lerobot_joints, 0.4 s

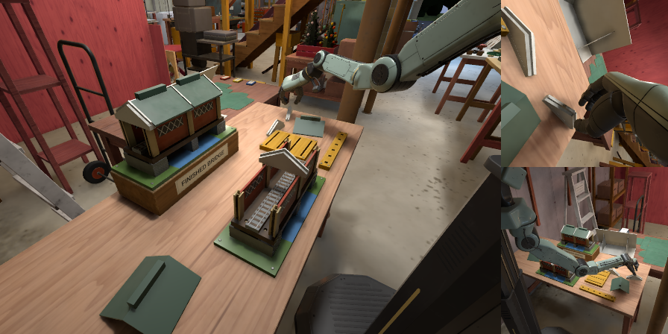R joints -22 37 53 21 -50 -73, 768 333 85, 46 -10 -88, 22 98 0, 32, tips 20 31 149, 31 81 150, 8 82 150, -13 48 80. Torso joints 738. Base. Camera -385 478 508, 81 4 -59, 6 -100 2
{"j1.pos": -22.2, "j2.pos": 37.3, "j3.pos": 53.0, "j4.pos": 21.5, "j5.pos": -49.7, "j6.pos": -72.9, "grip.pos": 27, "thumb_x.pos": 19.8, "thumb_y.pos": 31.0, "thumb_z.pos": 148.9, "index_x.pos": 30.7, "index_y.pos": 81.3, "index_z.pos": 149.7, "middle_x.pos": 7.8, "middle_y.pos": 81.9, "middle_z.pos": 150.1, "ring_x.pos": -13.3, "ring_y.pos": 48.3, "ring_z.pos": 79.6, "t1.pos": 738.0, "forward.pos": 0.0, "left.pos": 0.0, "turn_left.pos": 0.0}

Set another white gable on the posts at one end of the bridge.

{"j1.pos": -22.1, "j2.pos": 39.2, "j3.pos": 43.0, "j4.pos": 25.0, "j5.pos": -42.5, "j6.pos": -77.3, "grip.pos": 18, "thumb_x.pos": 19.8, "thumb_y.pos": 37.0, "thumb_z.pos": 148.9, "index_x.pos": 30.7, "index_y.pos": 77.3, "index_z.pos": 149.7, "middle_x.pos": 7.8, "middle_y.pos": 76.9, "middle_z.pos": 150.1, "ring_x.pos": -13.4, "ring_y.pos": 48.0, "ring_z.pos": 79.1, "t1.pos": 738.0, "forward.pos": 0.1, "left.pos": 0.0, "turn_left.pos": 0.0}
